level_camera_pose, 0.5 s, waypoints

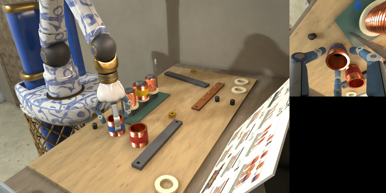R -136 442 694, 0 100 0, 97 0 -25, 70, tips 0 -43 145, 37 21 146, -37 22 146. Base. Camera 498, -4 46 89, 100 9 0
R466611423500600500597500475070t500500500i500500500m500500500 B500500500

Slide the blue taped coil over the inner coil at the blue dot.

R466611423500600499597500475038t500516487i487493487m514492487
